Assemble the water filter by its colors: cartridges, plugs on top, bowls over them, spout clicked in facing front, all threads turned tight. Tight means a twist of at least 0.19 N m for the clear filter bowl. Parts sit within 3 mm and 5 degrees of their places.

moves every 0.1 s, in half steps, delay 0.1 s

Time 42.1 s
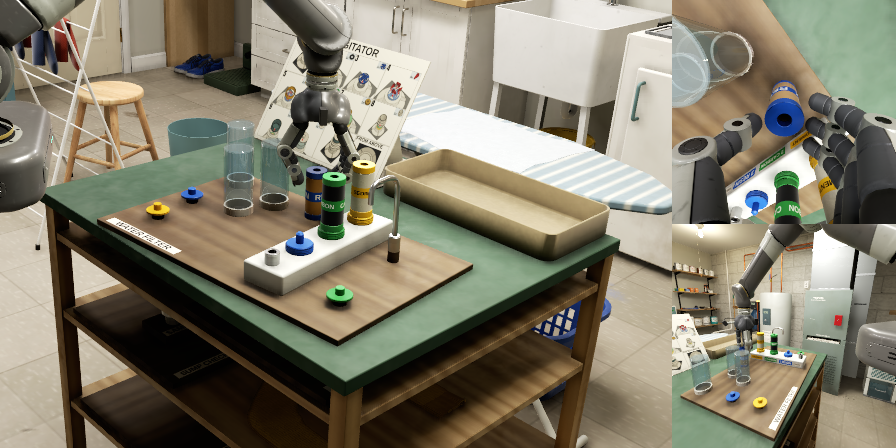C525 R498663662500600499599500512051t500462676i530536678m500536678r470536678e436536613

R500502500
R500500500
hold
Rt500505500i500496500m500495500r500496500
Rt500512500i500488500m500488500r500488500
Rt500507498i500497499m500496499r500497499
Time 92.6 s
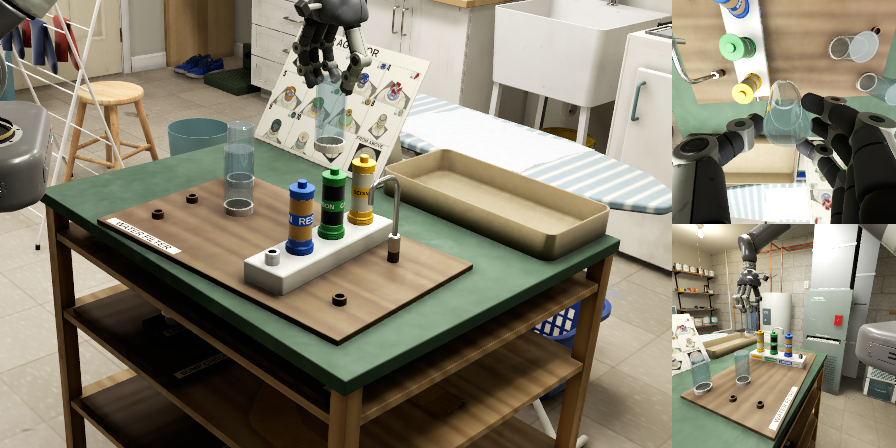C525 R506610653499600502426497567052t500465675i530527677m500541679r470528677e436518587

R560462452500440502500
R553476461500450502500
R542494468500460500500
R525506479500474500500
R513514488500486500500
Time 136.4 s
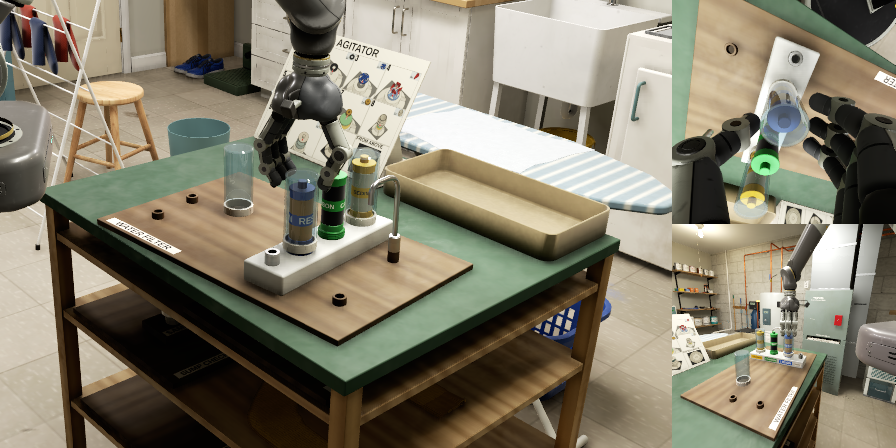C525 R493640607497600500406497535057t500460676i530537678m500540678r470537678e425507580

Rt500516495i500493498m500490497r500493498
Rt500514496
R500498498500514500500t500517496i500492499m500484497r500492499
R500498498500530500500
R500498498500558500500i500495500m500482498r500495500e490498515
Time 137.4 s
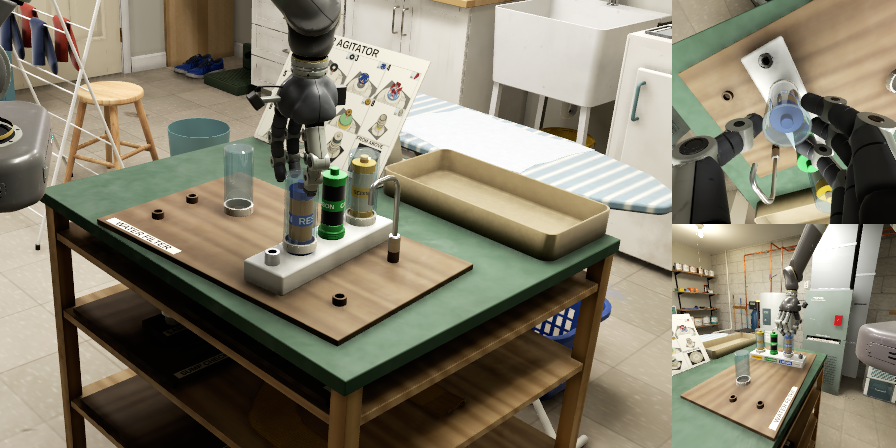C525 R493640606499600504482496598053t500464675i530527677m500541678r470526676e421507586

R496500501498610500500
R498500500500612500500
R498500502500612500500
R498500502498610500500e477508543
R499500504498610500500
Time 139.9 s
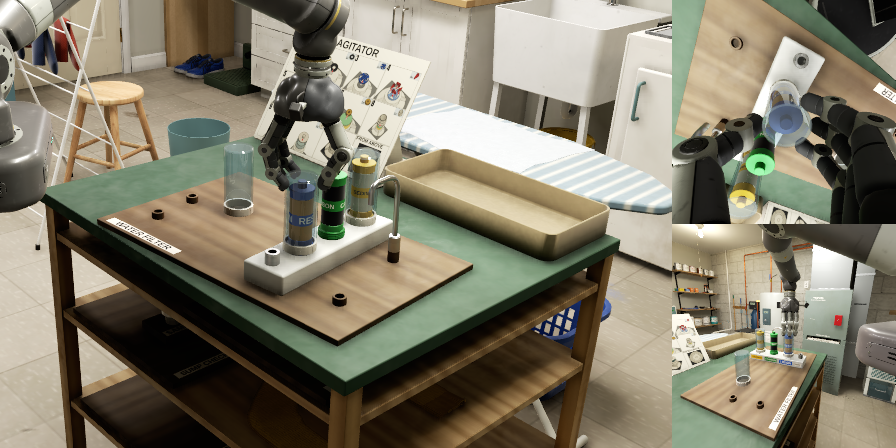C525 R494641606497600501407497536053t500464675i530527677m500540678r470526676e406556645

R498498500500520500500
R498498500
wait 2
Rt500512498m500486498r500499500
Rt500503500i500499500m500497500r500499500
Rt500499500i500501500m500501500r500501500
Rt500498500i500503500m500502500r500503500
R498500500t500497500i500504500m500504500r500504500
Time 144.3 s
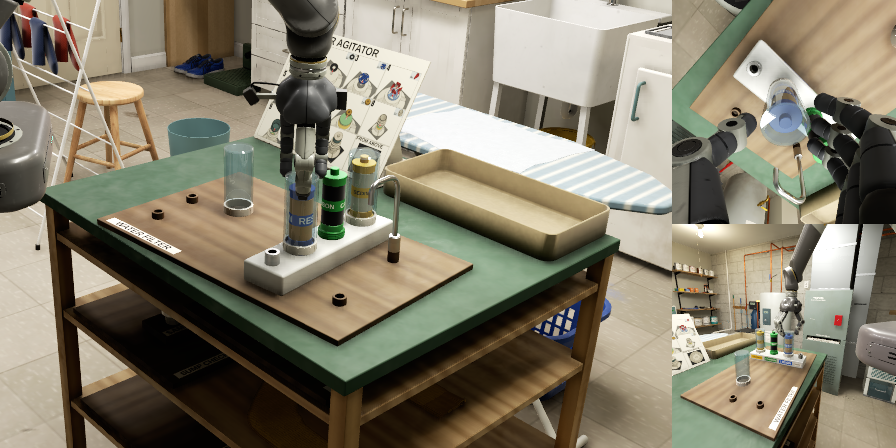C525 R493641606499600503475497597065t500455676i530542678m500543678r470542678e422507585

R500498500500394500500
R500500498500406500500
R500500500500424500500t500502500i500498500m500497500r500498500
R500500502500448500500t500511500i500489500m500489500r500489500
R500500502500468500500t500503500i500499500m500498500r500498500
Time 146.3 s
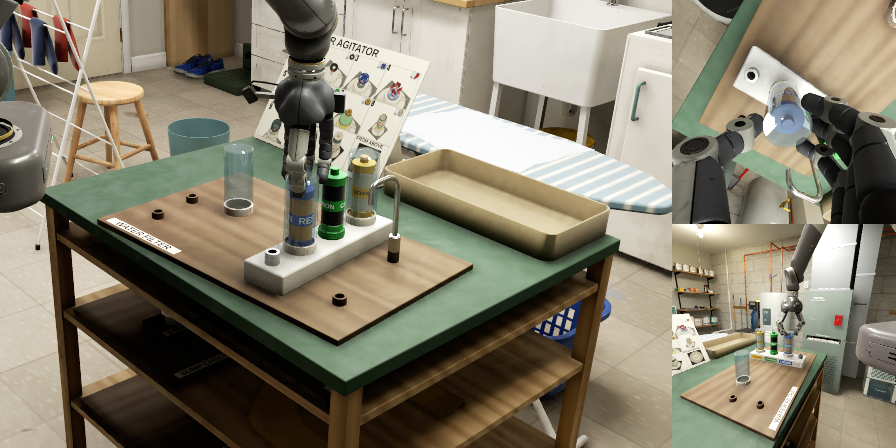C525 R493641606500600504523496597052t500466675i530527676m500541678r470527676e420507589

R500500502500612500500
R501500504500610500500
R501500504498610500500
R503500504498610500500e479518553
R503500504500614500500
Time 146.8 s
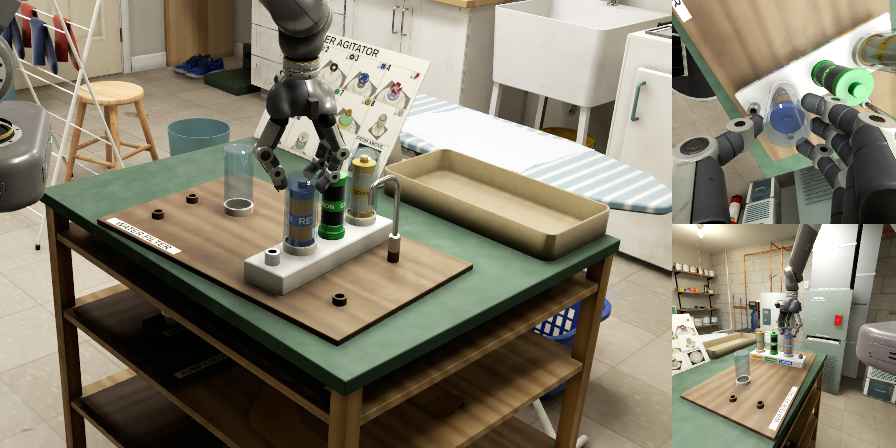C525 R492641606503600501598497517052t500465675i530527676m500540678r470527676e413510603

R504500501500616500500
R504500501500616500500e482534561
R506500501498616500500
R506500501498614500500
R506500499500616500500
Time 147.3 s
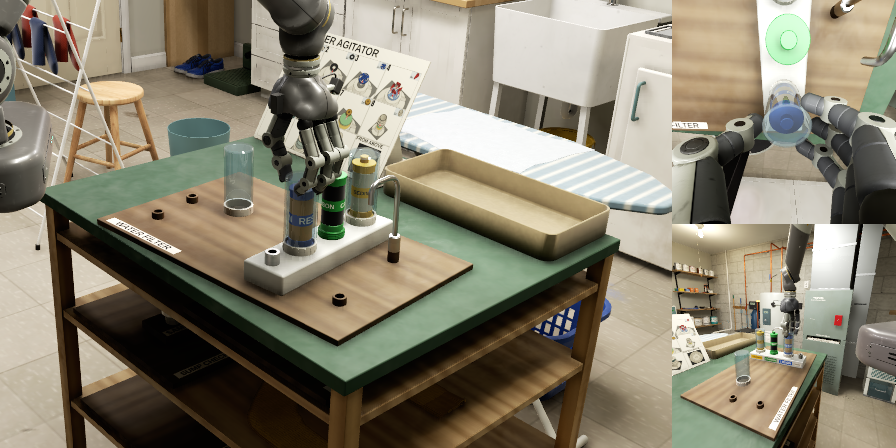C525 R492641607502600498560497420052t500465675i530527676m500540678r470527676e408520619

R506500497500616500500
R506500497498616500500e494558559
R505500495498616500500
R505500495500616500500
R503500494500616500500
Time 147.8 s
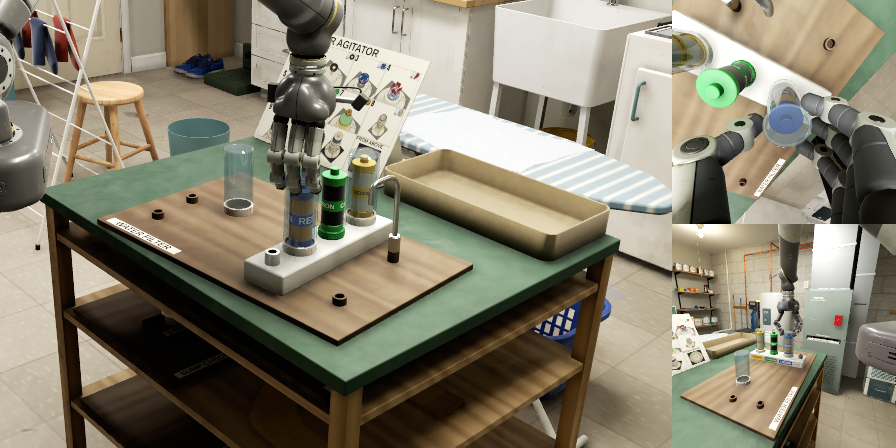C525 R494641608499600497456497410052t500465675i530527676m500540678r470527676e406534633

R503500494500614500500
R503500494500608500500e503566536
R501500494500598500500
R501500496500586500500
R499500496500572502500
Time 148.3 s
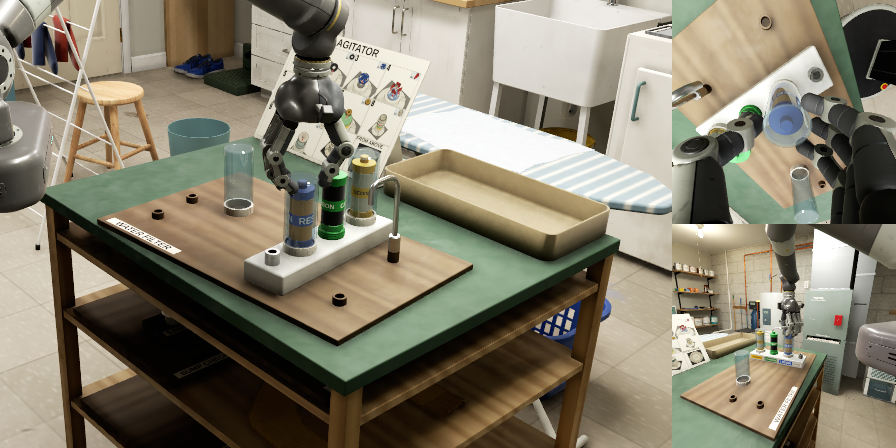C525 R494641607497600499401497490052t500465675i530527676m500541678r470527676e406550642

R499500496500552502500
R499500496500540500500
R500498498500532500500
R500500498500524500500
R500500500500514500500
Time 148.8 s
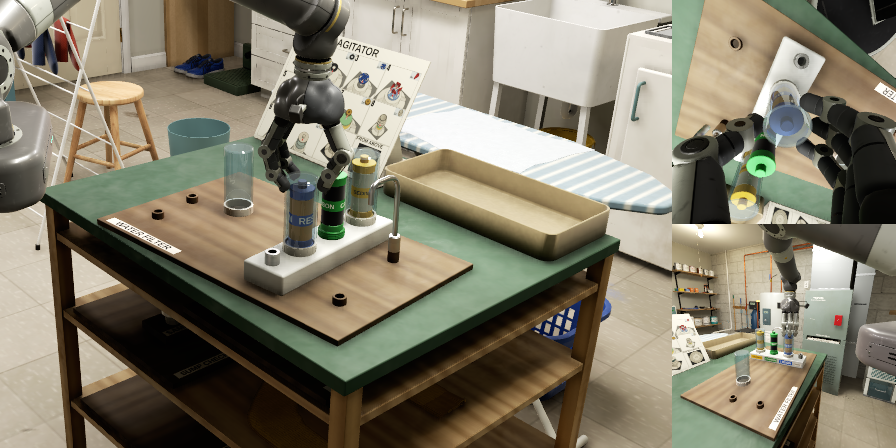C525 R494641606497600501404497528053t500465675i530526676m500541679r470527676e407555644

Ri500500501r500495499
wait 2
Rt500511498m500487498r500497499
Rt500502500m500498500r500499500
Rt500499500i500501500m500501500r500501500
Rt500498500i500503500m500502500r500503500
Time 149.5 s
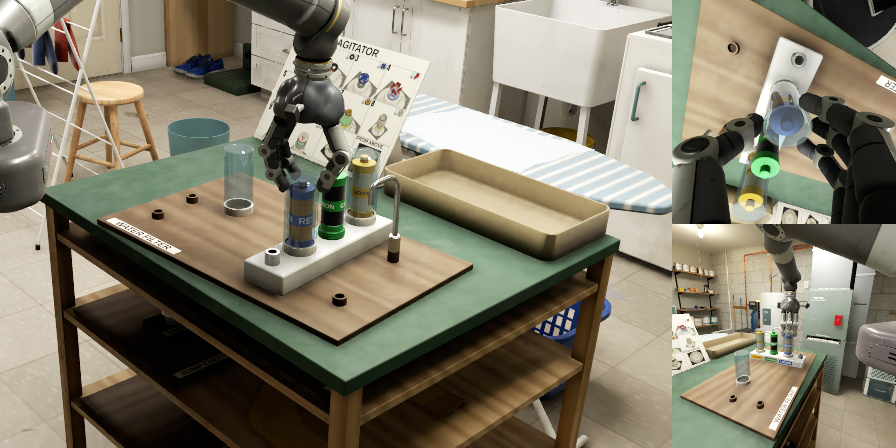C525 R494641606497600501406497533055t500465676i530525677m500543679r470529677e407556644

Rt500497500i500505500m500503500r500504500
Rt500494499i500511500m500505499r500509500
Rt500492500i500517501m500506499r500511501
Ri500516501m500502499
Ri500508501m500498500
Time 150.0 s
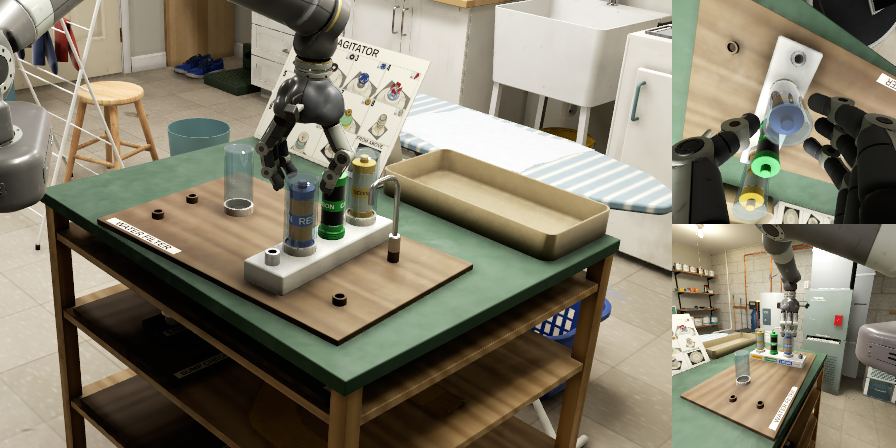C525 R494641606497600501406497534068t500457675i530541677m500549678r470540678e407556644

Rm500494500
R500496498i500499500
R500486498r500501500
R498474500500498500500t500497500i500502500m500501500r500504500
R495460507500490500500m500502500
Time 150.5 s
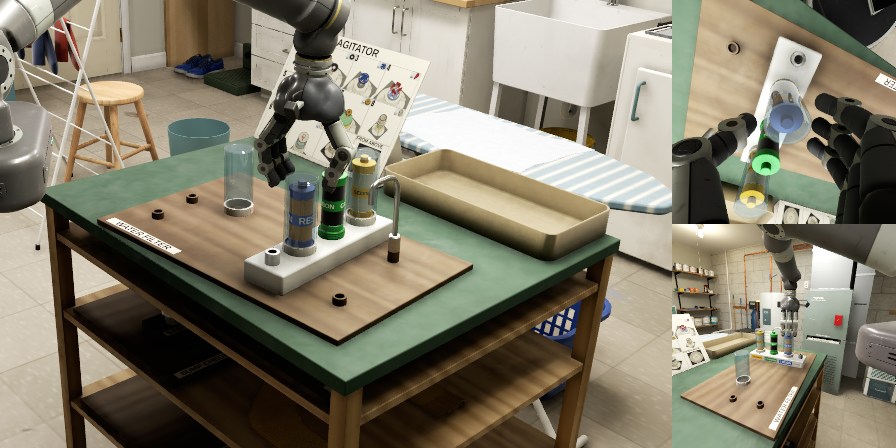C525 R494639606497600501406497534065t500455676i530543678m500544678r470542678e406554644

R492458515500476500500t500497500
R486468528500458500500
R477486539500440500500
R470500550500426498500
R467508557500416498500
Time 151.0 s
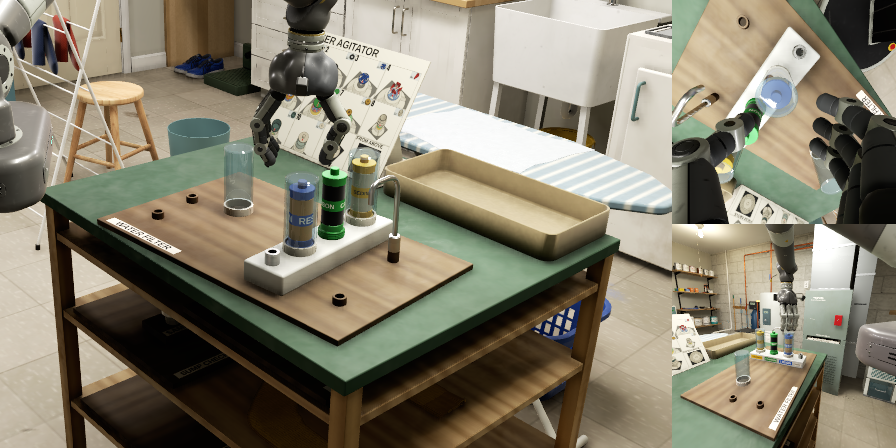C525 R489632615497600500401497489069t500453676i530545678m500545678r470545678e398543642

R467510559500414500500
R467510559500412500500
R467510557500412500500
R465510557502414500500
R465510559502414500500e474468483
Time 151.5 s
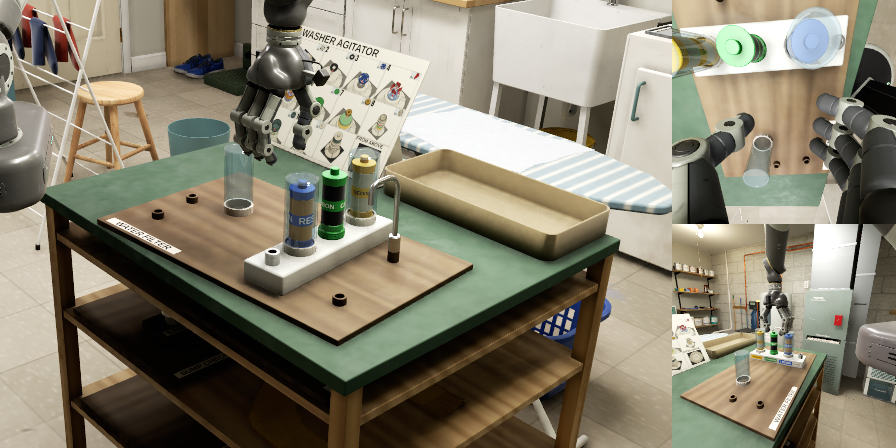C525 R480635631499600498442498418069t500453676i530545678m500545678r470545678e388533637

R467510557500414500500e478472485
R467510557502412500500e483470480
R467510557502412500500
R467510557502414500500
R467510559502414500500
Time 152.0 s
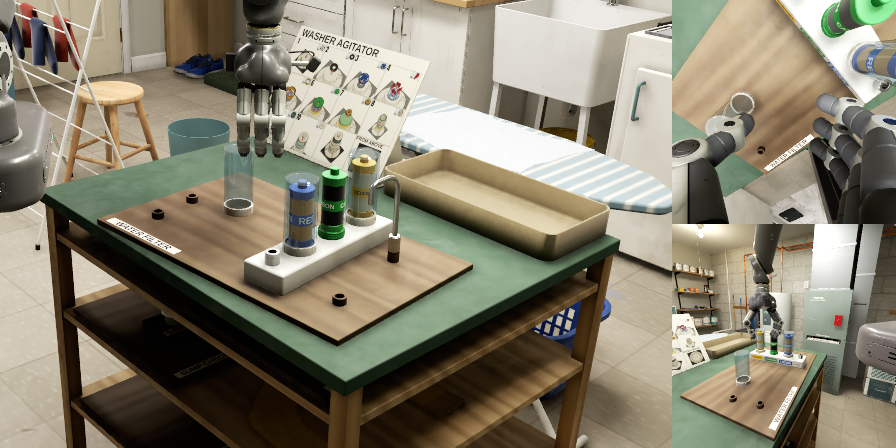C525 R472638645500600499514499401069t500453676i530545678m500545678r470545678e384526633

R467512557500414502500
R467510555500414502500
R469510555502416502500
R472510550502424500500
R477506541502438500500e503496496
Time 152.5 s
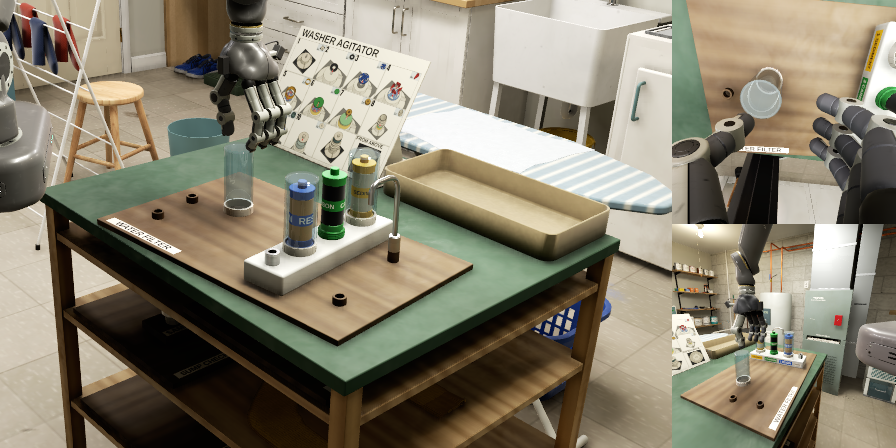C525 R463641661500600499582500443069t500453676i530545678m500545678r470545678e385521628

R482506531500454502500
R486504520500470502500
R493502511500482500500
hold
hold
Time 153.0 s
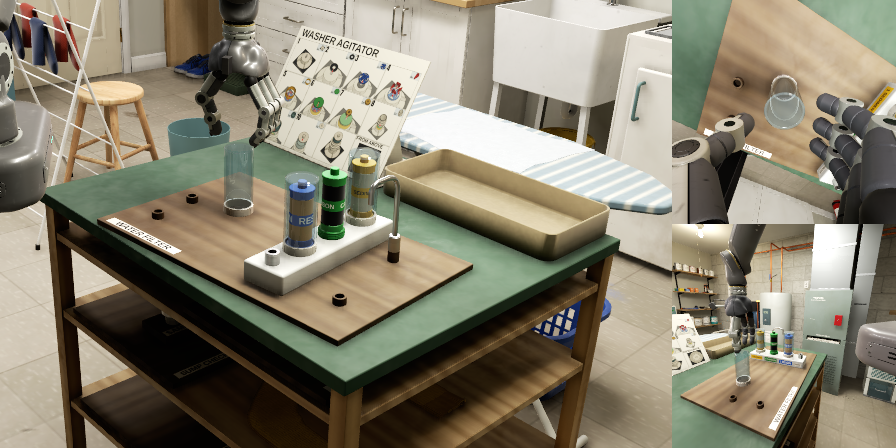C525 R459642667500600499596500473069t500453676i530545678m500545678r470545678e386520628

hold
R500506500
R500512500502502500500
R500522500
R500530500
R500532500
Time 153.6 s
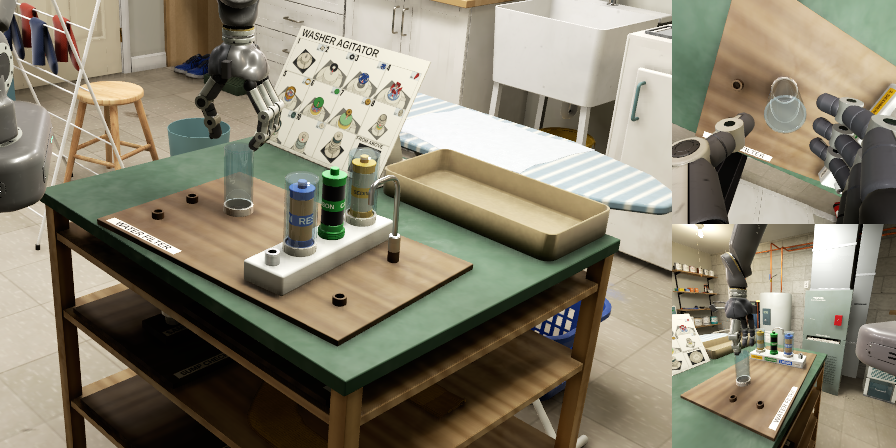C525 R459645667500600500596500472069t500453676i530545678m500545678r470545678e386521629

R500526500
R498518500
R500510500
hold
hold
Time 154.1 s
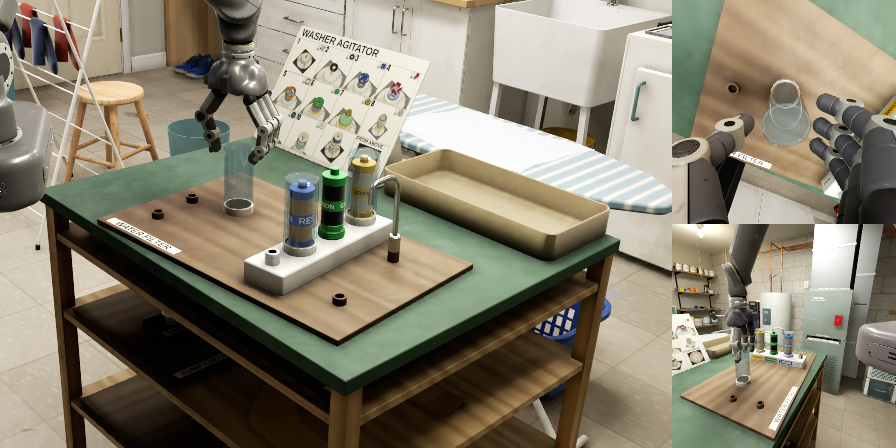C525 R459651668500600500596500472069t500453676i530545678m500545678r470545678e388524631

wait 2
Rt500504500i500496500m500496500r500496500
Rt500512500i500488500m500488500r500488500
Rm500488500
Rt500512500i500488500m500488500r500488500
Rt500502499i500501500m500498499r500501500
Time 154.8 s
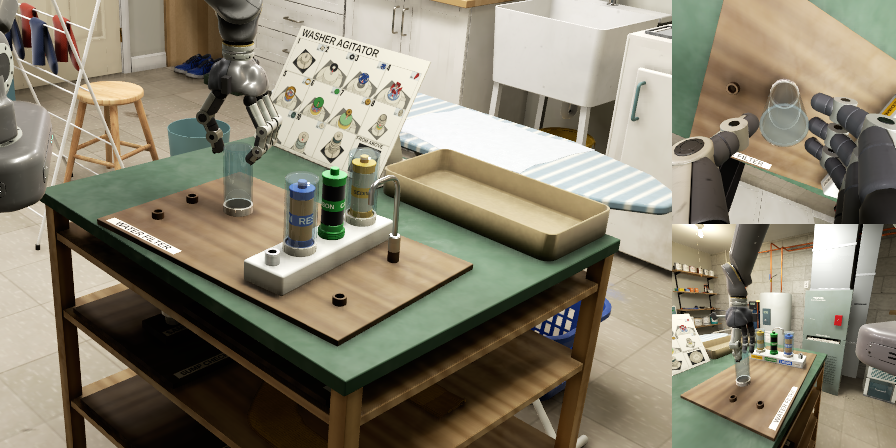C525 R459651668500600500596500472054t500461676i530535678m500538679r470535678e388524631

Rt500508498i500499499m500494498r500499499
Rt500515496i500497499m500489497r500497499
Rt500518495i500493498m500488497r500493498
Rt500518496i500492499m500484497r500492499
R500488500i500494499m500480497r500493499
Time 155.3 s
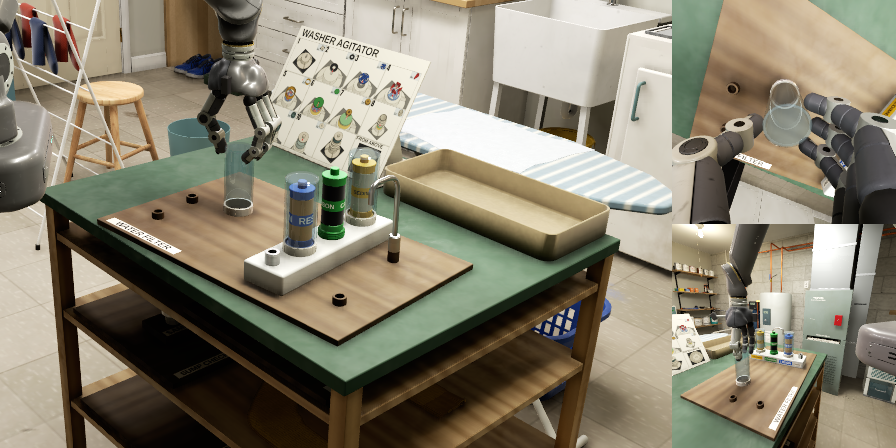C525 R459651668500600500596500472052t500466675i530529676m500541678r470530676e388524631

R500474498500498502500t500516496i500494499m500477496
R505458495500490500500i500494499
R513446488500478500500t500517495
R527442476500454500500
R541444462500428500500e532466455
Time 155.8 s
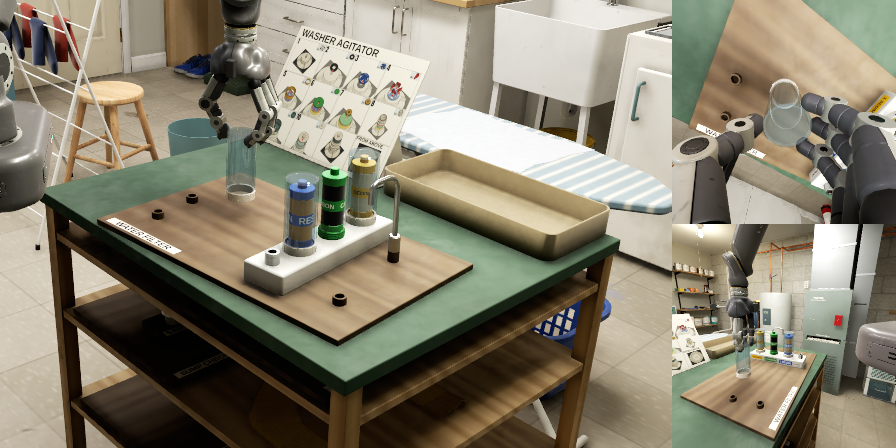C525 R462640665500600501600500491052t500466675i530527677m500541679r470527677e389517624

R549450455500416500500
R548454453500412500500
R550454453498410500500
R550452453500408498500
R551452455500410498500
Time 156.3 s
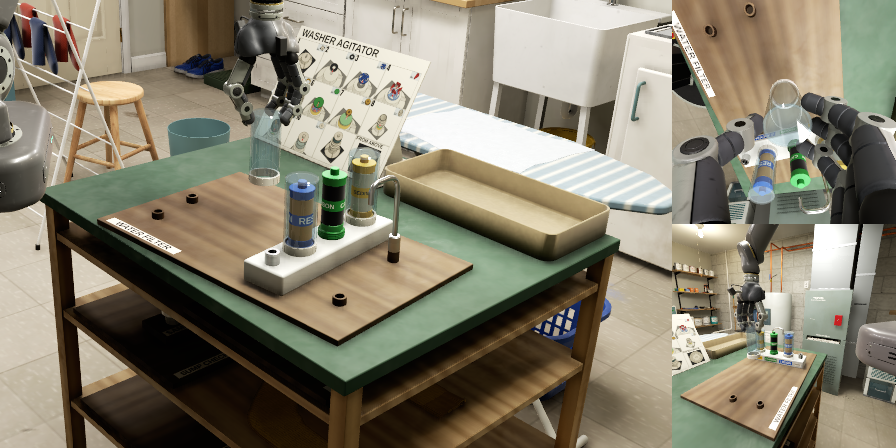C525 R476627652501600501573499569052t500466675i530527677m500541679r470527677e400509609

R551454455500410500500e531486458
R551456455500412500500e529490462
R549456455500414500500e527490462
R549454455500414500500
R549456455500414500500
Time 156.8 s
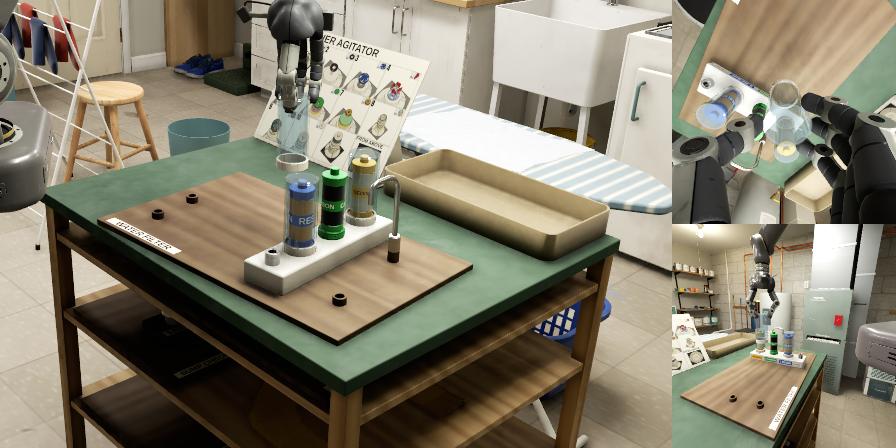C525 R488615641500600502506498600052t500466675i530527677m500541679r470527677e407506600

R549458457502414500500
R547458458502416500500
R545460458500416500500
R545468458500418500500
R542482464500428500500e528508486
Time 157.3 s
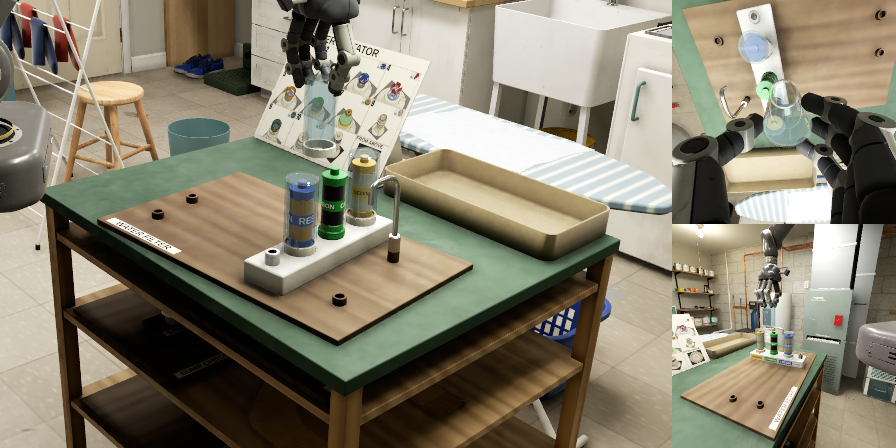C525 R502603628498600502426498567052t500466675i530527677m500541679r470527677e417506589

R535498471500442500500e523510493
R522510481500460500500
R511518491500480500500
R503514496
R500506498500498498500
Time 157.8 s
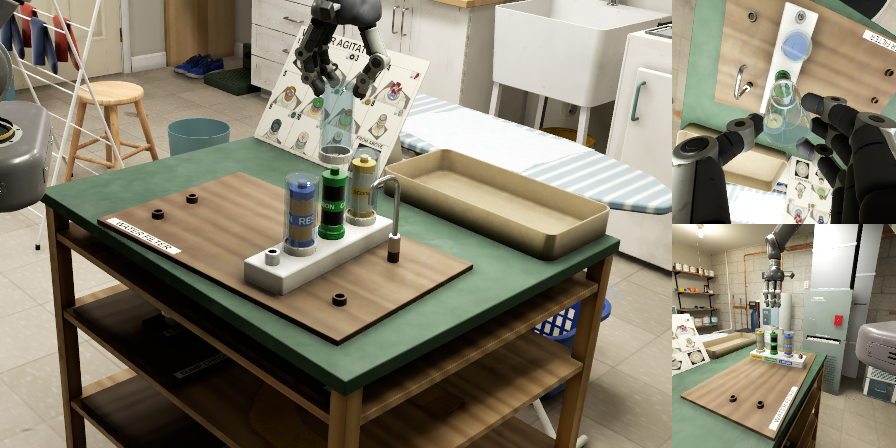C525 R508606624497600502409497541052t500466675i530527677m500541679r470527677e421508588

hold
hold
R500500500
R500506502500500502500
R498514502498502502500
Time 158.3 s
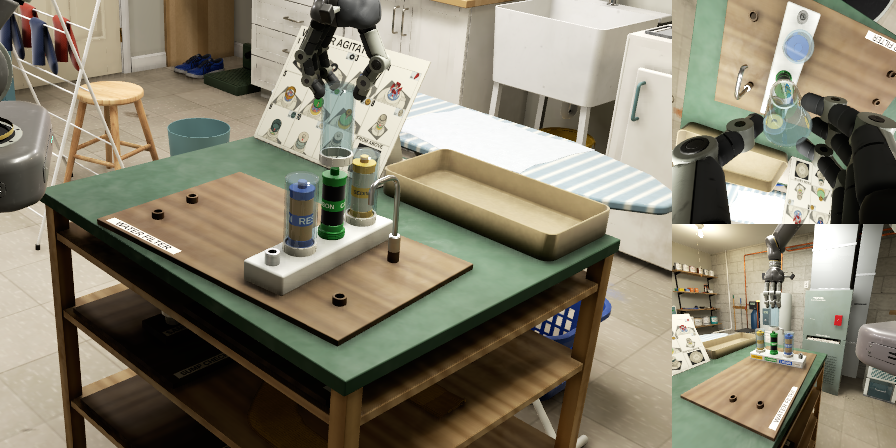C525 R508606624498600502408497540052t500466675i530527677m500541679r470527677e421508588

R500530500
R500546500
R500560500
R500568500
R500572498
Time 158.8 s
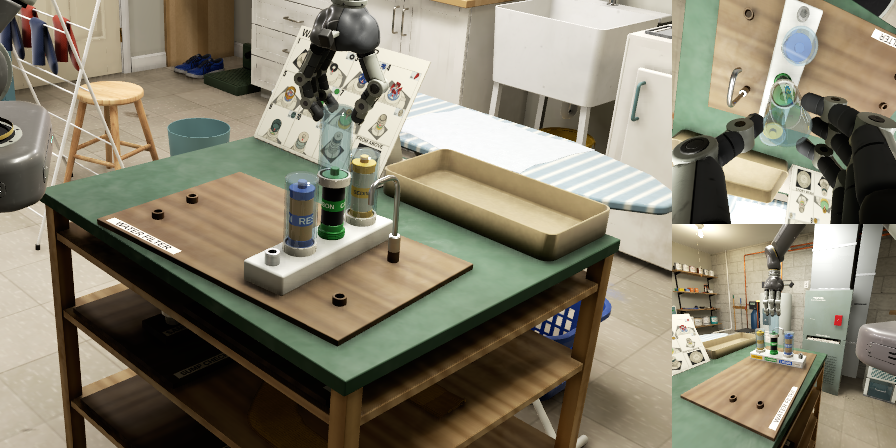C525 R508618624497600501409497541052t500466675i530527677m500541679r470527677e424510590

R500570498
R500562500e518520516
R498552500e514518516
R498540500500498500500
R500530500
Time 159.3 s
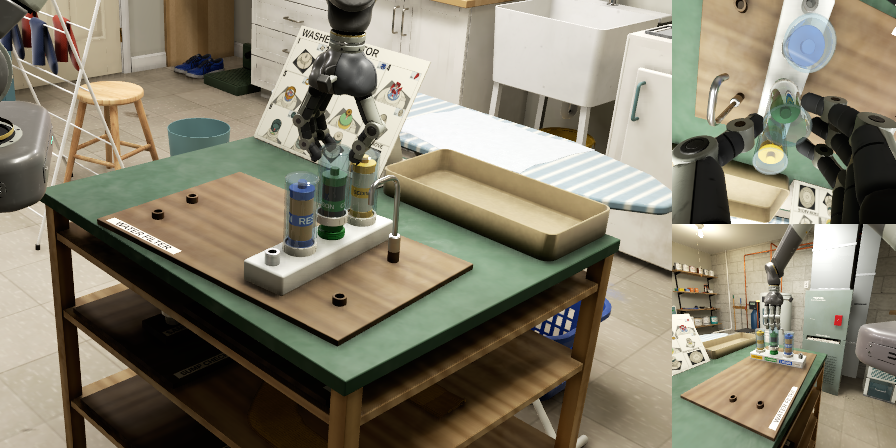C525 R507636624497600500409497541052t500466675i530527677m500541679r470527677e430516594

R500522498
R500512498t500516496
R500504500
hold
hold
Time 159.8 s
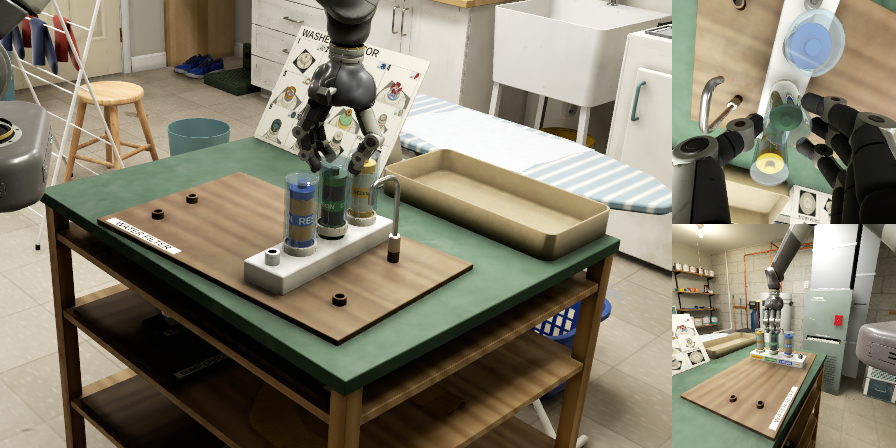C525 R508639624497600500409497540052t500466675i530527677m500541679r470527677e431518594

R500502500500516500500
R498502500500538500500
R498502498500564500500
R498502498500588500500
R498502498500604500500e482502531
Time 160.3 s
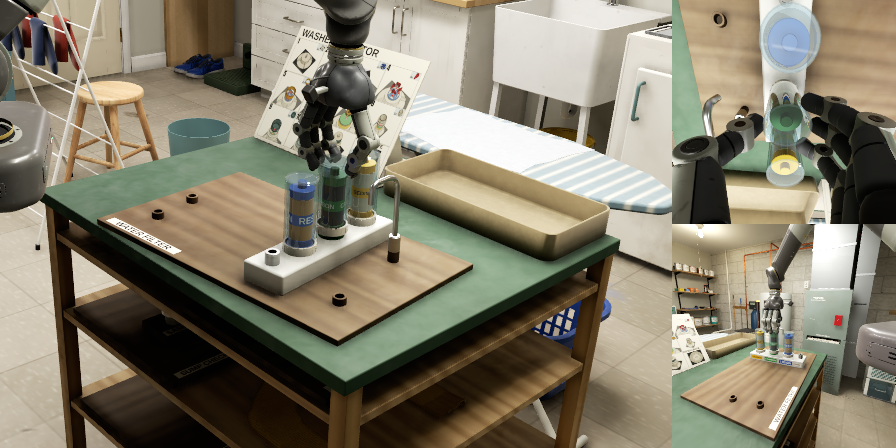C525 R507639623498600502435497576052t500465675i530527677m500540679r470527677e429517596

R496502499500610500500
R496502501500612500500
R496502501500612500500e477508537
R496502503500610500500
R496502503500610500500
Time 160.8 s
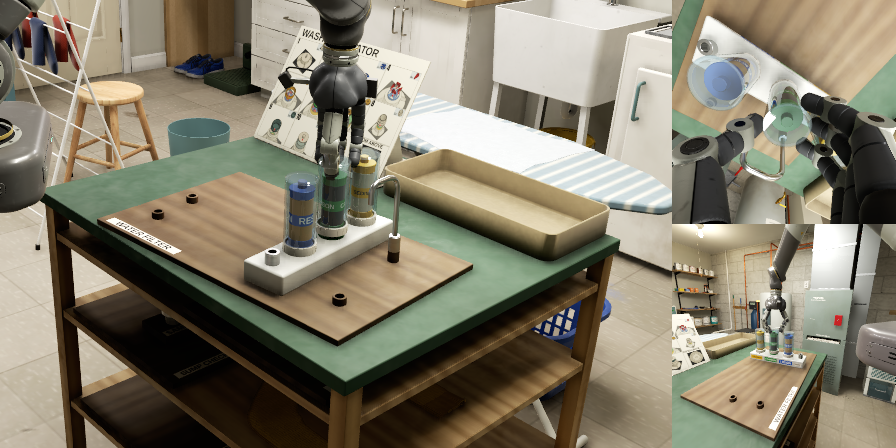C525 R506639623500600503525497597052t500465675i530527677m500540679r470527677e424518604

R496502503502612500500e476516546
R499502504500612500500
R499502504500610500500
R501502504500610500500
R501502504500612500500e477534553
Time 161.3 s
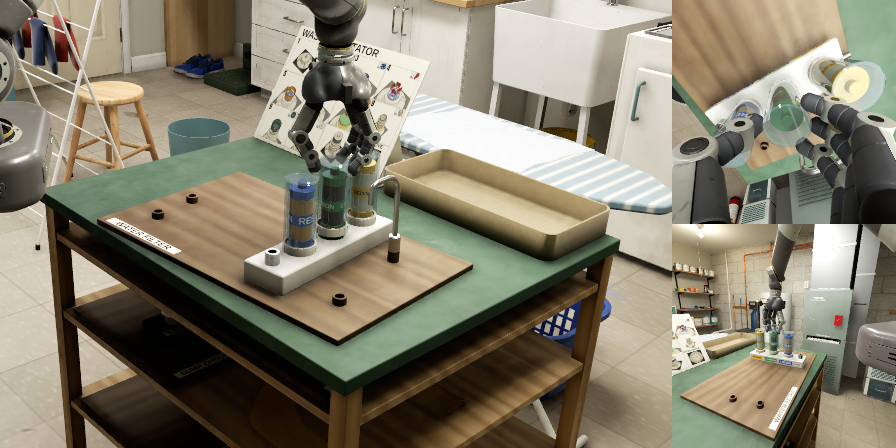C525 R506639624503600501599497516052t500465675i530527677m500540679r470527677e417524618

R501502504500616498500
R503502504500616498500
R502502502500616500500e484554550
R504502501500616500500
R504502501500616500500
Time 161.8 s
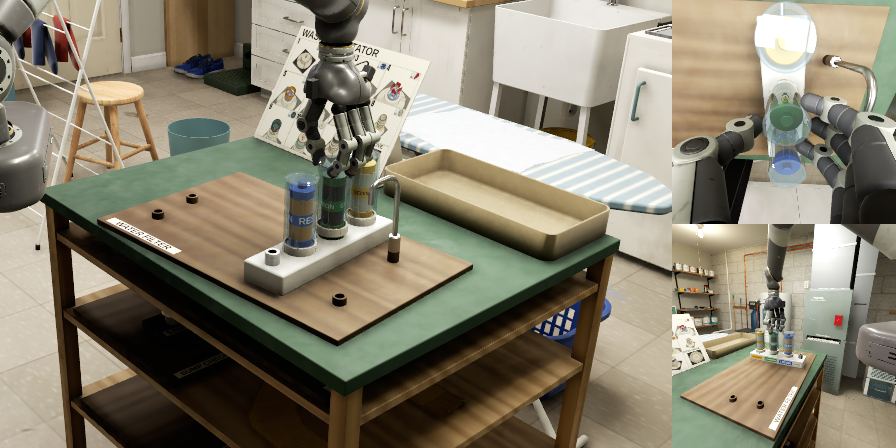C525 R506640625502600498567497426052t500465675i530527677m500540679r470527677e412534630

R504502499500616500500
R504502499500616500500e497564539
R504502499498616500500
R502502498498616500500
R502502498500616500500
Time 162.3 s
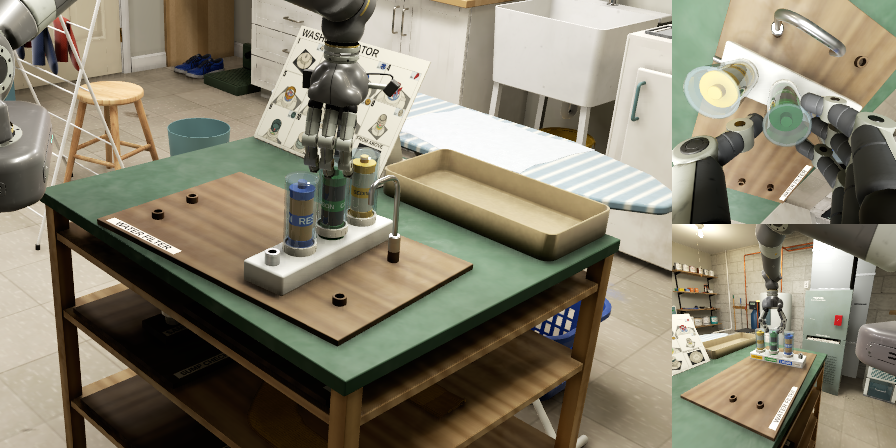C525 R507640625499600497453497412052t500465675i530527677m500540679r470527677e411553641

R501502496500616500500e509562519
R501502496500618500500
R499502496500618500500
R497502496500612502500e508560511
R497502496500604502500
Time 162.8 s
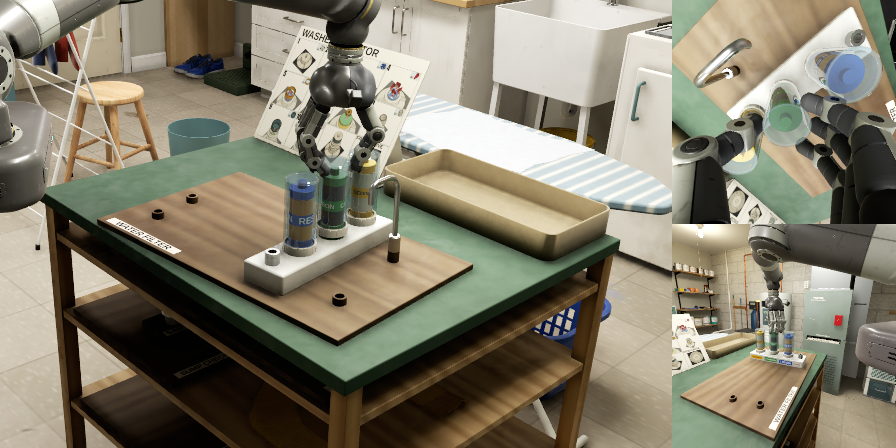C525 R507640624497600500400497502052t500465676i530527677m500540679r470527677e413570646

R496502499500586500500
R496502501500560500500
R496502501500534502500
R498502500500514502500
hold
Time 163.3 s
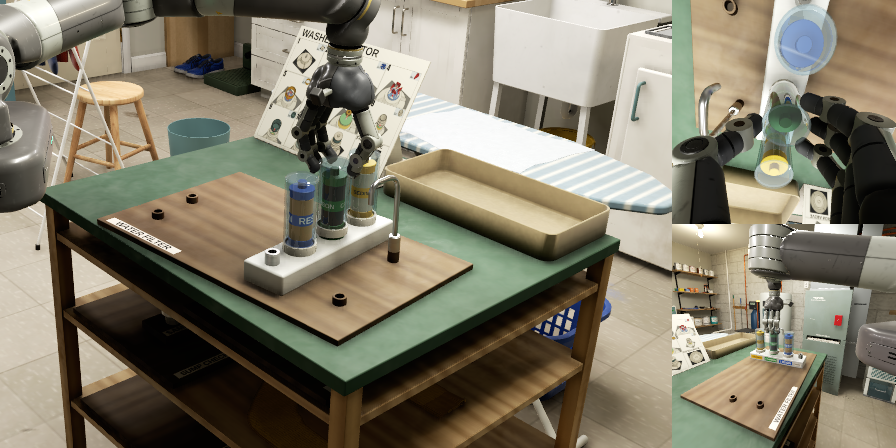C525 R507640624497600501414497550052t500464676i530526677m500539679r470526676e413577647

hold
Rt500513497i500498499m500484496r500498499
Rt500504499i500499500m500494499r500499500
Rt500499500i500501500m500501500r500501500
Rt500498500i500502500m500502500r500503500
Rt500497500i500504500m500504500r500504500
Rt500497500i500505500m500504500r500505500
Rt500492500i500513501m500505500r500512501
Rt500492500i500512501m500501499r500512501
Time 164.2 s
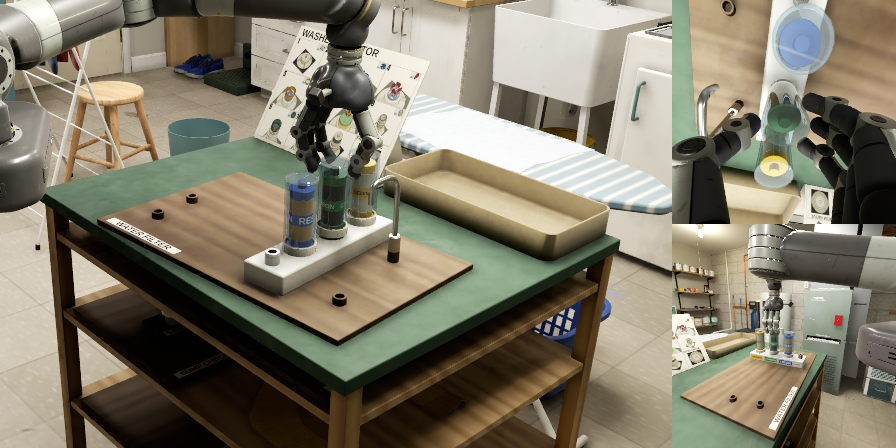C525 R507640624497600501413497550059t500460676i530530677m500543679r470530677e413577647

Rt500495500m500499499
Rt500499500
R500498500i500502500
R500490500500494500500m500499500
R500480500500482500500
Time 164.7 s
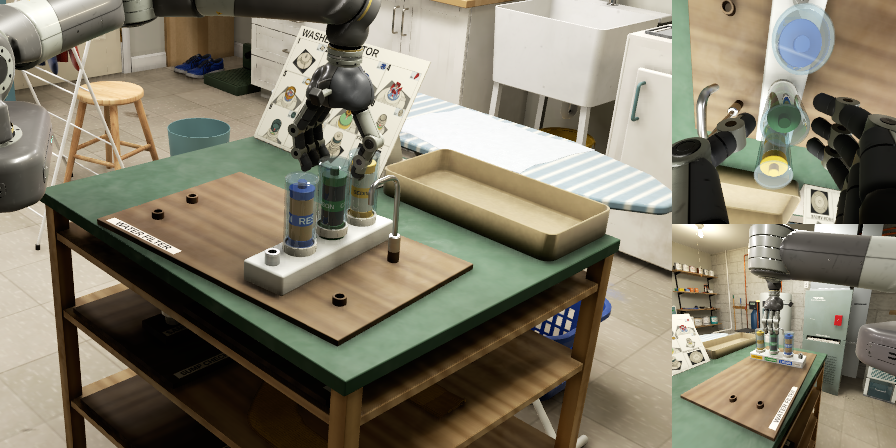C525 R507640624497600501413497550066t500454676i530541678m500543678r470541677e413577647

R500476498500456500500
R500478498500428500500
R500484500500406500500r500501500
R500490502500392500500e494440487
R498494500500386500500e494442485
